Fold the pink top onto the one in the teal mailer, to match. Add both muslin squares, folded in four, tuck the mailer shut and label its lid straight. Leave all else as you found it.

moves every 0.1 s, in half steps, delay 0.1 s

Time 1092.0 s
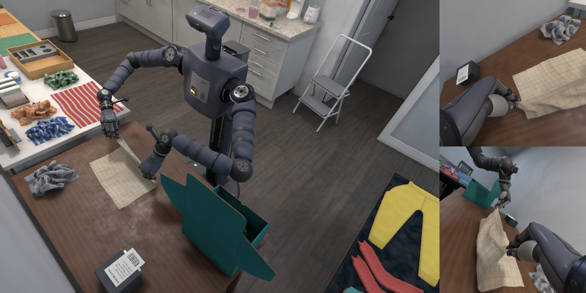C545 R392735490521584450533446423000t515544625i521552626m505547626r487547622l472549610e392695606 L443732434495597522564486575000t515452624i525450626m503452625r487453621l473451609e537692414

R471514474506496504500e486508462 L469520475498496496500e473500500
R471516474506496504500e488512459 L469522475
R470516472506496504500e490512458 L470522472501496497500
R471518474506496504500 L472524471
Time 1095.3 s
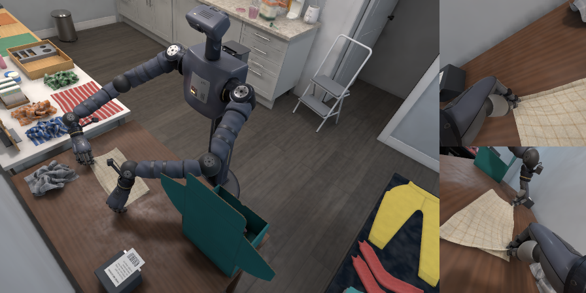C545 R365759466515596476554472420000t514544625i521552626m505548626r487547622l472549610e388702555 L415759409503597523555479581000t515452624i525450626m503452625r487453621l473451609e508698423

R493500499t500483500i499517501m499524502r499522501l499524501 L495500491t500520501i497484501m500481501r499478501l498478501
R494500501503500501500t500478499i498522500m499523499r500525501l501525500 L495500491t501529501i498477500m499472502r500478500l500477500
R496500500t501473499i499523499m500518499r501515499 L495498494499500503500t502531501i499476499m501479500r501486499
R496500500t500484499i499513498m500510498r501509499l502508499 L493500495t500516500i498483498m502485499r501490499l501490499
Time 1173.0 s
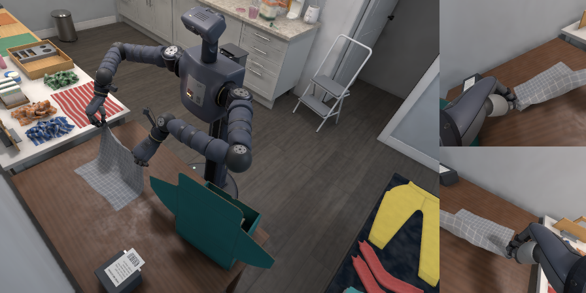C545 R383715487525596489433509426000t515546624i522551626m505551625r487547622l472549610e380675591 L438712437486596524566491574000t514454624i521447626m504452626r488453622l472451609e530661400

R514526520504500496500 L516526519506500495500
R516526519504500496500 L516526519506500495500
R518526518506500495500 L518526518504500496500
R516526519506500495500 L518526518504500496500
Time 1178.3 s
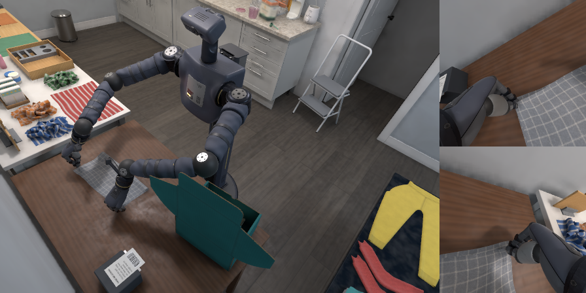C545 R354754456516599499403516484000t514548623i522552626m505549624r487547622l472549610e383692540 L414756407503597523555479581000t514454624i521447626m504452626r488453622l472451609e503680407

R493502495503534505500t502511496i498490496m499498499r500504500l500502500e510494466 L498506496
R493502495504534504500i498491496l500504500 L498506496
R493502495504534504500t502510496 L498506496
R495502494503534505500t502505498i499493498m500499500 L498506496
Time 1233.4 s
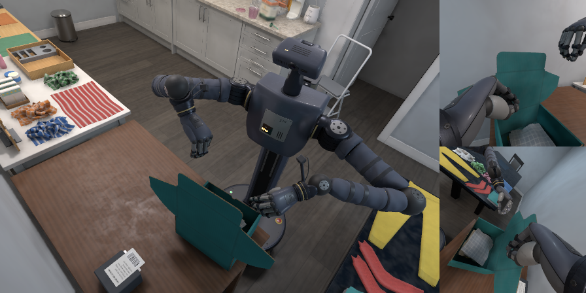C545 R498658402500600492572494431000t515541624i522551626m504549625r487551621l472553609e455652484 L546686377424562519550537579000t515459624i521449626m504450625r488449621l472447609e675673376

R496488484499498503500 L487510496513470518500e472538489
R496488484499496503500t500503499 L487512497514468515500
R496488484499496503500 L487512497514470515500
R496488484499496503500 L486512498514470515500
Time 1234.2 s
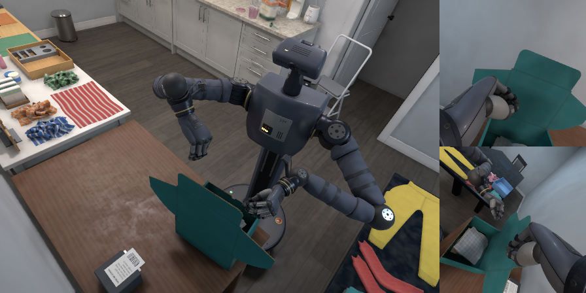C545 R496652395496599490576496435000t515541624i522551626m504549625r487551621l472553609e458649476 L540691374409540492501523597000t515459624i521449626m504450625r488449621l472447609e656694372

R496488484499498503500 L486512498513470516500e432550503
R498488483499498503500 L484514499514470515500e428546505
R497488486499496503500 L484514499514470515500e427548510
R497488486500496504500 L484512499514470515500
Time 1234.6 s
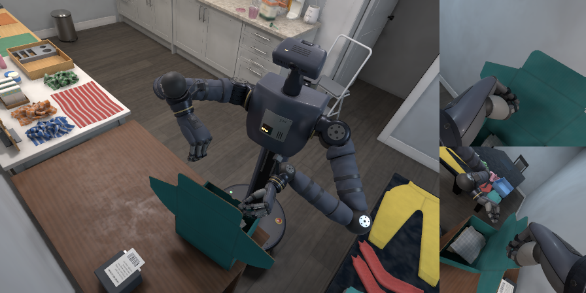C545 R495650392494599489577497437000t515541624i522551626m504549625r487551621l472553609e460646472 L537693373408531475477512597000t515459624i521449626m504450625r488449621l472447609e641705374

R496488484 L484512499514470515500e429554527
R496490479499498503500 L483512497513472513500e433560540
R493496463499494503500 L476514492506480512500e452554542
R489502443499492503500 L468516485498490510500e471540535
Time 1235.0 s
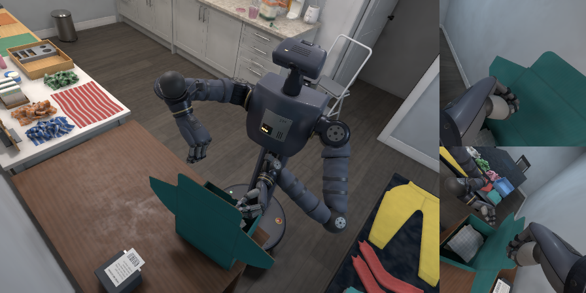C545 R494648386493599489579499439000t515541624i522551626m504549625r487551621l472553609e463644467 L532695372412525459458500591000t515459624i521449626m504450625r488449621l472447609e628717381

R488506432500492500500 L462518479496496509500e482526522
R489506429500492500500 L461520477496498509500e484514513
R487504430501494502500 L461518481495498512500e481508507
R487506439499494503500 L465516484496498509500
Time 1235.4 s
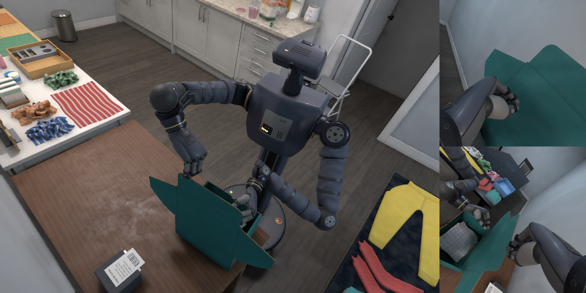C545 R491649371493599489583500444000t515541624i522551626m504549625r487551621l472553609e472641455 L524699367412517456456500590000t515459624i521449626m504450625r488449621l472447609e624721385

R493518463 L473510487498498505500
R496530488 L483504488
R498536501 L487502491
R497536504 L487502493
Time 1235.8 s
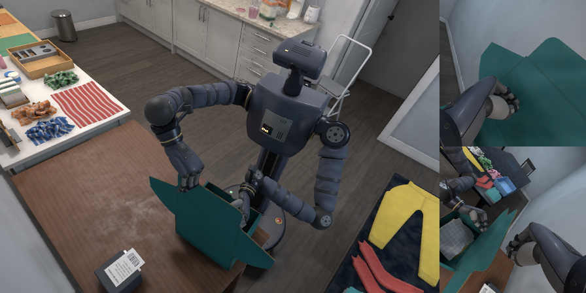C545 R490654366492599489584500445000t515541624i522551626m504549625r487551621l472553609e475642451 L520701365412514455455500589000t515459624i521449626m504450625r488449621l472447609e621721385

R498536501e484518513 L489502492
R502534499 L491502491
R502520499 L495502494
hold
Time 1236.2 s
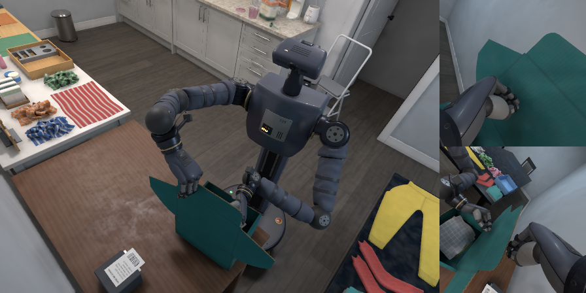C545 R490661366492599488583500445000t515541624i522551626m504549625r487551621l472553609e472647453 L517701363412514455455500589000t515459624i521449626m504450625r488449621l472447609e620721385

hold
R501500502
hold
hold
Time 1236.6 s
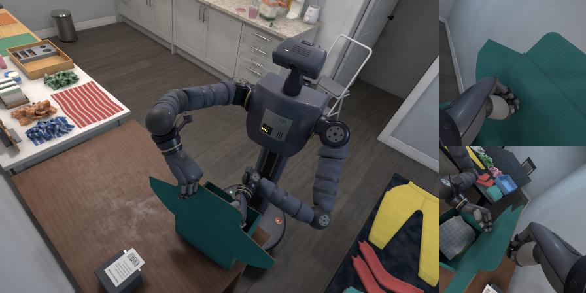C545 R490662367492599488583500445000t515541624i522551626m504549625r487551621l472553609e472647453 L517701363412514455455500589000t515459624i521449626m504450625r488449621l472447609e620721385

R503498505
R507498510
R508498512500498500500
R508500512
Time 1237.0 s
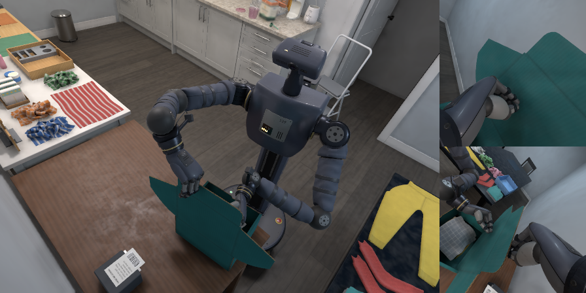C545 R491661368492599488584500445000t515541624i522551626m504549625r487551621l472553609e471648454 L517701363412514455455500589000t515459624i521449626m504450625r488449621l472447609e620721385

R510500515
R512500519
R513500522
R515502521t501504499
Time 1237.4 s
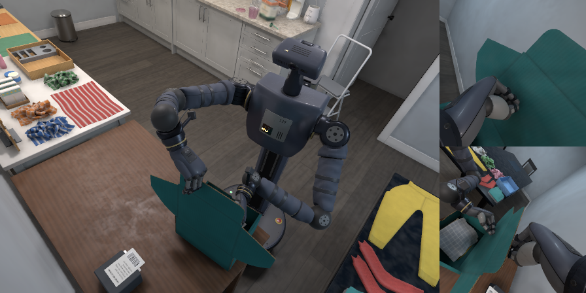C545 R494661372492599488584500446000t515541624i522551626m504549625r487551621l472553609e468649457 L517701363412514455455500589000t515459624i521450625m504450625r488449621l472447609e620721385

R514506520
R514508520 Lt501496499
R514510520t501503499
R513512521 Lt501497499
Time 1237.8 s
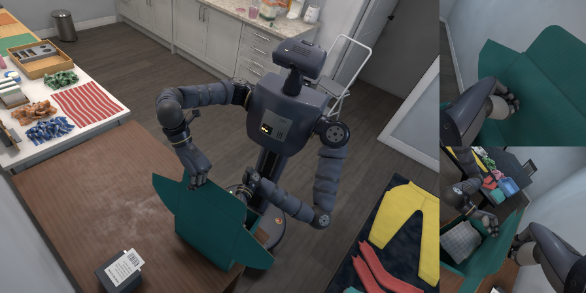C545 R497663376492599488584500446000t515541624i521551626m504549625r487551621l472553609e465651461 L518702363412514456455500589000t514460624i521451625m504450625r488449621l472447609e620721385

R512516519 Li500501500
R510518515
R510520515t501504499 Lt501496498
R510522515 Li500499500
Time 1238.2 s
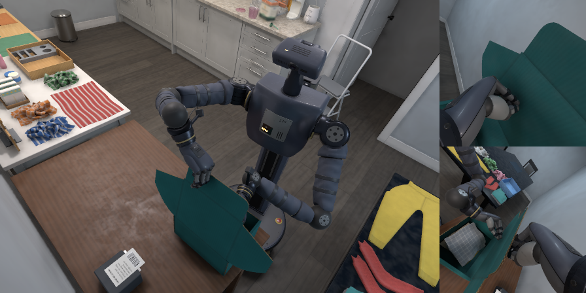C545 R499666380492599488584500446000t515541624i521550626m504549625r487551621l472553609e463654464 L517702363412514456455500589000t514461625i521452625m504450625r488449621l472447609e620721386

R508522512 Lm500501500
R507524510498500501500e490506516
R507526510496500502500e489506519 Lt501495499
R505524509497500504500e489512519 L498496496498500501500i501496501
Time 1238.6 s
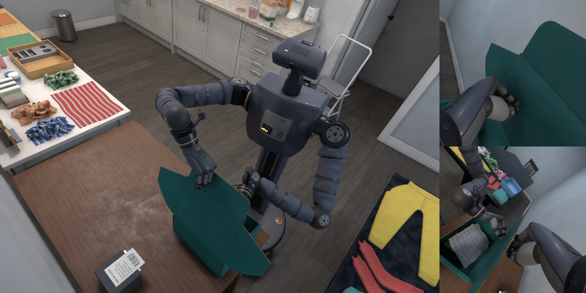C545 R500671382492599487584500445000t515541624i521550626m504549625r487551621l472553609e461655467 L518702363412515456455500589000t513463624i521454624m504451625r488449621l472447609e620722385

R503516505t500503499i500499500 Lt501495498
R503506501498500501500
hold
hold
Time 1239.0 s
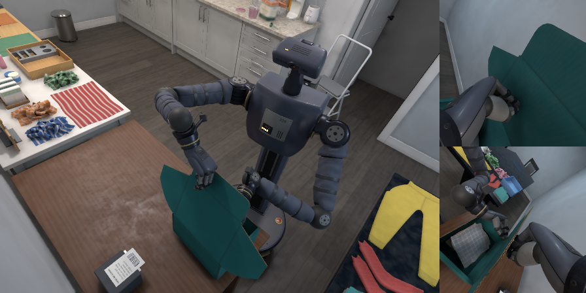C545 R501673383491598485584500445000t514540624i521549625m504549625r487551621l472553609e460657468 L517702363411514456455500589000t513463624i521454624m504451625r488449621l472447609e620721386

Li501495501
Li501495501
Lt501496499i501495501
Li501495501
Rt501503499 Li501495501
Li501495501
Li501495501
Li501495501
Li501495501
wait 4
Li501494501
Li501494501
Ri500501500 Li501494501
Li501494501
Li501495501
Li501495501
Rt500503498
Ri501502500
hold
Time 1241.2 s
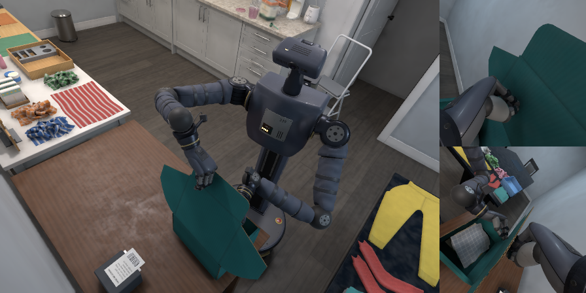C545 R501673383491598486584500445000t514539624i521549625m504549625r487551621l472553609e460657468 L517702363412514456455500589000t513463624i521454624m504451625r488449621l472447609e620721386

R498498496500502500500 L498494501
R492490484500506500500 L496488504499502503500
R488484472501510502500 L492482506498502505500i501495501
R486482469501512502500i500502500 L493480508498504505500
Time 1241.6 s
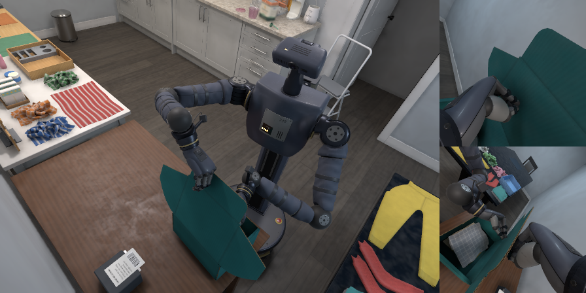C545 R499671380490599486582500443000t514539624i521548625m504549625r487551621l472553609e461656467 L517700364411513456456500590000t513462624i522452625m504451625r488449621l472447609e620721386

R488482468501512502500 L493480508i501497500
R486480469501512502500 L494480510497504504500
R486482469500510500500 L491480509498504505500i500497500e491508505
R490484467500506500500 L488480504497504508500i500497500e491512509
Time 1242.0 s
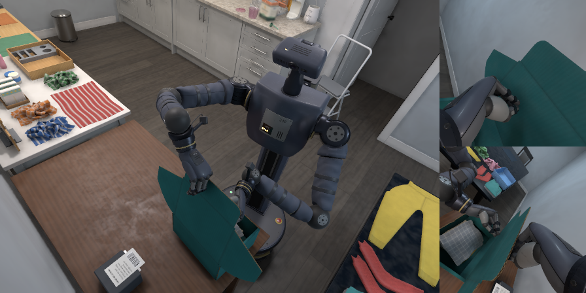C545 R496668373488599488577502436000t514539624i521548625m504549625r487551621l472553609e464652462 L515695366410509458458500591000t513462624i522452625m504450625r488449621l472447609e618720385

R494484465500506500500 L484480499496506509500i500497500e492510511
R496484462 L483480497496506509500e494508510
R496484462498504501500 L484480499496506511500e492508511
R494484462498504501500 L487478500496506511500e492508511
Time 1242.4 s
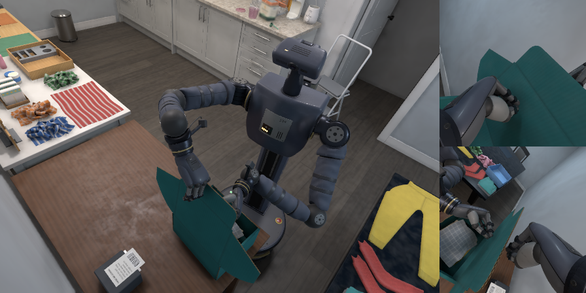C545 R495664365488599489574501433000t514539624i521548625m504549625r487551621l472553609e470649454 L511690366407501462462500593000t513462624i521452625m504450625r488449621l472447609e615723388

R495488467497504499500 L486480498496506509500t501496499e494508510
R497492477497504499500 L487486496496504509500e493510513
R499496485498504501500 L487492496497504508500i500498500e494510514
R501498488 L488492495499504507500i500498500e495510512
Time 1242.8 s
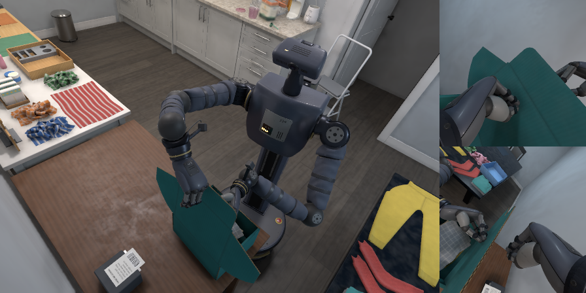C545 R494662359488599488572500431000t514539624i521548625m504549625r487551621l472553609e474647450 L508687365406494466466500594000t513461624i521452625m504450625r488449621l472447609e614725391

R501498488500502500500 L488492495498504505500e494508510
R501498488 L488492495496504506500
R501498488500502500500 L488492495496504506500
R501498488 L487492493496502506500
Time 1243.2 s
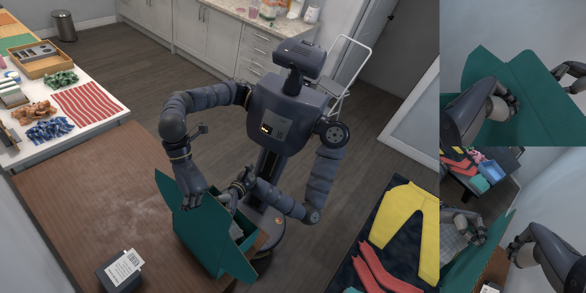C545 R494662356488599488571501430000t514539624i521548625m504549625r487551621l472553609e477646448 L505685364406489469469500595000t513461624i521452625m504450625r488449621l472447609e612726392

R500498491499502498500 L490494494498502505500
R500498496
hold
hold
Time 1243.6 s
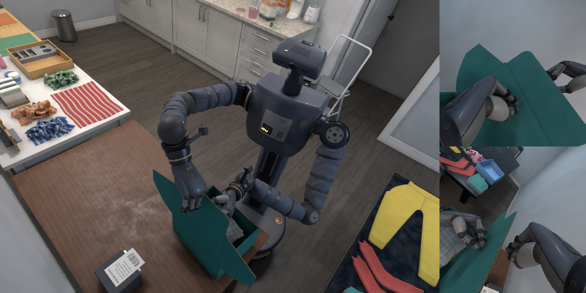C545 R494661355488599488570500429000t514539624i522548625m504549625r487551621l472553609e478645447 L504684363406486470470500595000t513461624i521452625m504451625r488449621l472447609e612725392

Ri501502500
hold
hold
R498500501 L497500499
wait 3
R505498511 L501498502
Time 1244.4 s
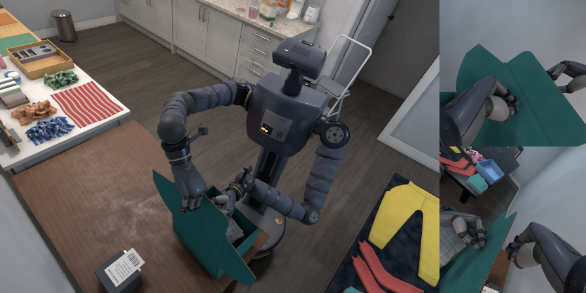C545 R494661355488599488570500429000t514539624i522548625m504549625r487551621l472553609e477645447 L504684363406487470470500595000t513461624i521452625m504451625r488449621l472447609e612725392

R513496521499502503500 L502496504
R514496524 L502494504499500503500
R513496525 L502494504
R515498521i500502500
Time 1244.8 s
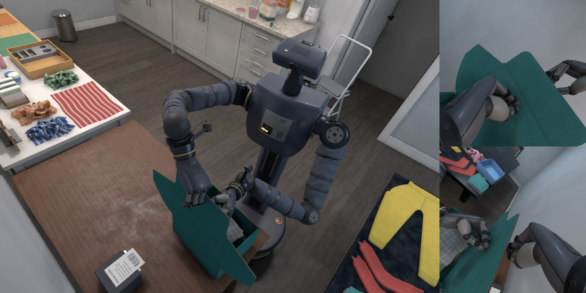C545 R497661360487598488570500428000t514539624i522548625m504549625r487551621l472553609e474646451 L504683364406485470470500595000t513461624i521452625m504450625r488449621l472447609e611725392

R519500520e488496515
R519500520
R519500520
R520504517502500499500 Li501497500
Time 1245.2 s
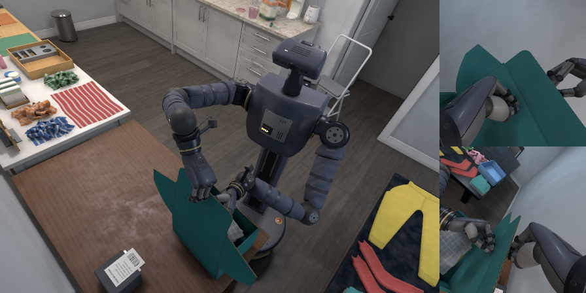C545 R500661363487598488570500428000t514539624i521548625m504549625r487551621l472553609e472646454 L504683364406485470470500595000t513462624i521453624m504452624r488449621l472447609e612726392

R520508517503500496500
R521510519504500496500 Lt501496499
R521512519 Lt501496499i501495501
R518516518504498498500
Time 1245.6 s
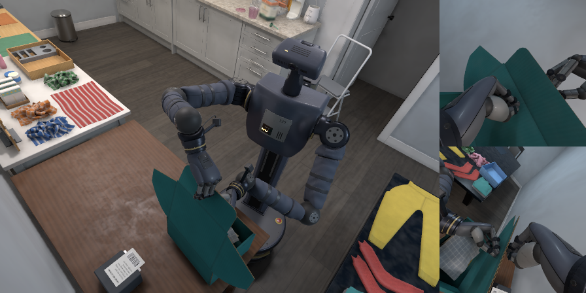C545 R504662367489599489569500428000t513539624i521547625m504549625r487551621l472553609e470647456 L504683364406486470470500595000t513462624i521455624m504451624r488449621l472447609e612726392

R517518516i501503501
R517520516 L496496497500500500500
R516522514 Lt501496498
R512516510 Li501493501
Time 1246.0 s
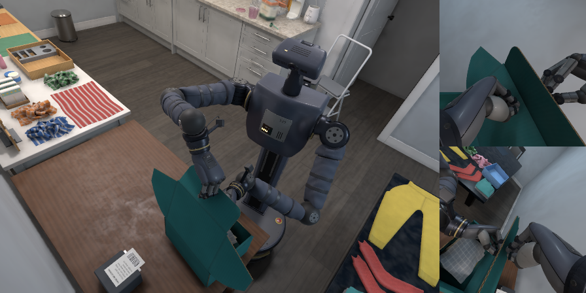C545 R507666370489599490570501428000t513539624i521547625m504549625r487551621l472553609e468650458 L504684364406486470470500595000t512463624i521455624m504451625r488449621l472447609e612726392

hold
Lt501496499
hold
Li502493502
R500504500 L496494496t501496499i502493502
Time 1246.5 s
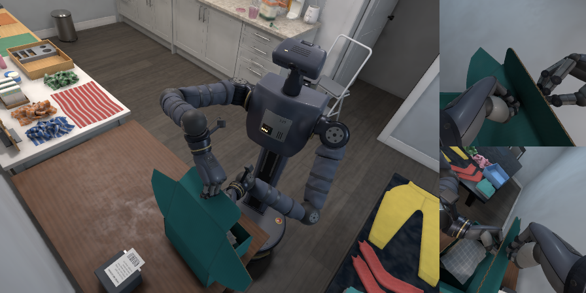C545 R507667371489599490570501428000t513539623i522548625m504549625r487551621l472553609e467650458 L504684364406486470470500595000t512463624i521456624m504451625r488449621l472447609e612726392

R498504496499502498500 L491494491i502493502
R495506494501504497500i500503500 L487496487i501493502
R492508493502506499500 L484498486500502500500
R494510492 L481498485e491486491
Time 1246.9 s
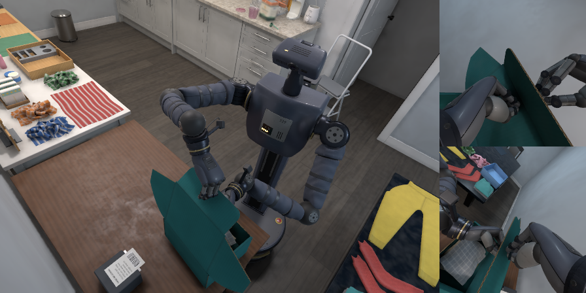C545 R506667370490599490568500427000t513539623i521548625m504549625r487551621l472553609e467650458 L503683363406486470470500595000t512463624i521455624m504451625r488449621l472447609e611725392

R491512491498502501500 L480498483i501493501e488486490
R490514489i501504501 L479500481i501493501
R487516488497500504500t501503499i501504501 L479500481i501493501
R489516488 L482500482i501494501
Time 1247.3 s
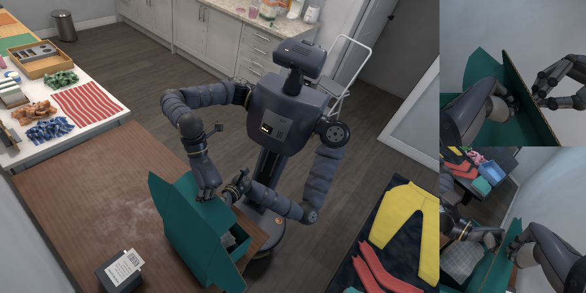C545 R504669368489599489567499426000t513539623i521547625m504549625r487551621l472553609e467651458 L499683359405485471471500596000t512463623i521454624m504451624r488449621l472447609e608723390

R491516491499500503500 L486502485i501494501
R492516493499500503500 L489504488i501494501
R492518493497500504500 L490504489i501494501
R492518493 L490502489i501494501
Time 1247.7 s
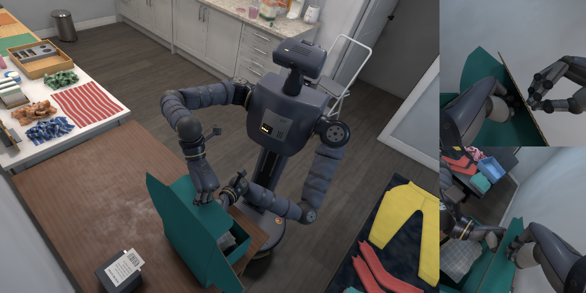C545 R503671366487598487567500426000t513539623i521547625m504549625r487551621l472553609e467652457 L497683358405486471471500596000t512463623i521454624m505452624r488449621l472447609e607722390

R492516493499500503500 L488502490i501495501
R494514492 L490504489i501495501
R496512496 Li501495501
Li501495501
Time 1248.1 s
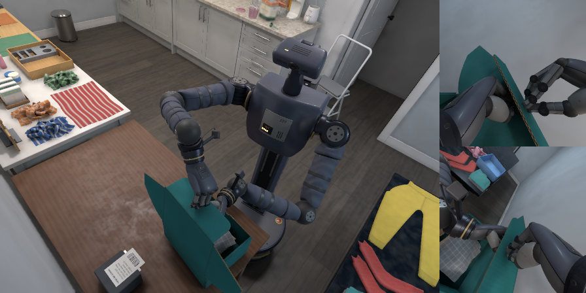C545 R501673365485598486567500426000t513539623i521547625m504549625r487551621l472553609e467653457 L496683356405486471471500596000t512462623i521454624m505452624r488449621l472447609e606722390

Li501495501
Li501495501
L502504499t501498500i501494501m499497501r500498501l500498501
R499506498499498503500 L513512504502502495500t501513503i503479504m499481504r498483504l497486503
R498508496497498504500 L525518510502506490500t501536503i502457504m499462504r499460503l497464500
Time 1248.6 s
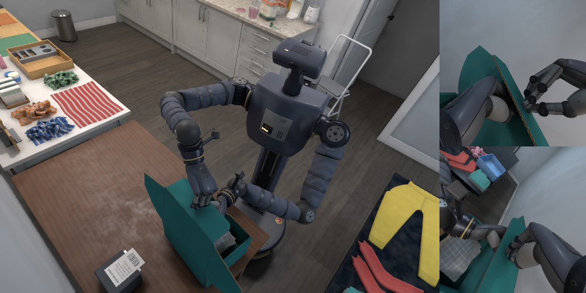C545 R501673365485598486567500426000t513539623i521548625m504549625r487551621l472553609e467654458 L496684356405486471471500596000t513462624i522452625m504450625r488448622l472446610e607722390

R497508495497500504500 L529520512502508490500t501546499i503447499m500453500r500457500l499461496e537514502
R497508495498500505500 L536520509502508490500t501536496i499461496m501467498l502468492e542522512
R498510496495500507500 L555520499504512489500t501518496i497475494m501481497r501485497l501484494e565526514
R499514498491500509500 L575518489502516490500i497490497m500492498r501491498l502492496e593510498
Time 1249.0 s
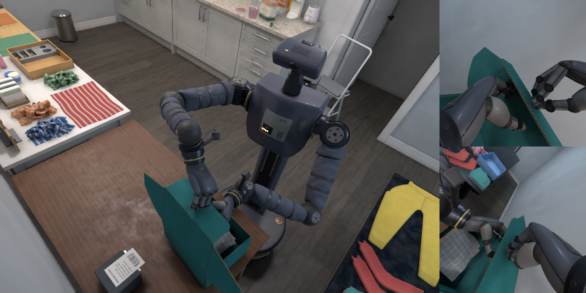C545 R501674365483597485567500426000t513539623i521547625m504549625r487551621l472553609e467654458 L502688359403493476476500597085t514505625i524405627m504404627r487405624l470406607e614725391

R502516499492500511500 L582518485502518490500i499495498m500496499e611488480
R502514499492500511500t501504499 L582516485502520490500i500501500l501498499e616470473
R499514498490500512500t502510497i500500499m500499499 L580518486502520490500e618460476
R497516499490500512500t503515495i500497498m501497498 L577518484502518490500t501499501e615450480
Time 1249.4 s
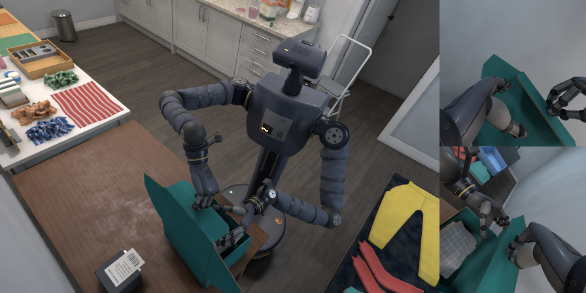C545 R501675365476595478568500426000t513539623i521547625m504549625r487551621l472553609e465654460 L519692357401501488488500599096t514511623i521396624m504397625r488396622l472398603e636724388

R497518499488500513500e491500513 L570514469501516493500e605444485
R497520499488500515500i499497498 L565512456500516496500e591442490
R496520497486500516500t503513496 L562512451500516496500e582442494
R496520497488500515500 L562512449500516496500e573448503
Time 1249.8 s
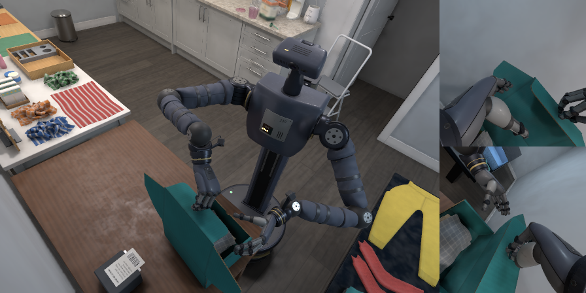C545 R501678364466589469568500426000t513541623i521547624m505549625r487551621l472553609e463655463 L536696350400507503503500600096t515510624i521396625m504397625r488396622l472397603e663709385

R496520497487500513500i499496498 L562512449499516498500
R496522497488500515500t504514496 L557510449499514498500
R496522496486500516500 L540506446499510498500
R493520495484500517500 L523506444500508500500
